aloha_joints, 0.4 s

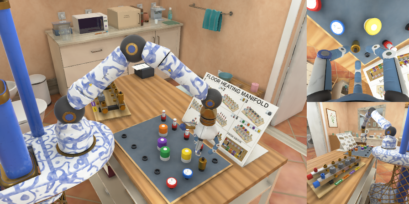R joints 18 43 -27 87 23 56 -73, 485 -304 112, 0 2 -100, 93 36 1, 46, tips 0 -31 147, 27 15 147, -27 16 147. Torso joints 593. Base. Camera -97 -818 801, 47 71 -52, 84 -54 1
[0.321, 0.742, -0.463, 1.520, 0.394, 0.982, -1.270, 0.32, 0.000, -0.031, 0.147, 0.027, 0.015, 0.147, -0.027, 0.016, 0.147, 0.593, 0.000, 0.000, 0.000]

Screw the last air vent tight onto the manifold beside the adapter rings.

[0.344, 0.770, -0.452, 1.501, 0.403, 0.963, -1.289, 0.32, 0.000, -0.031, 0.147, 0.027, 0.015, 0.147, -0.027, 0.016, 0.147, 0.593, 0.000, 0.000, 0.000]
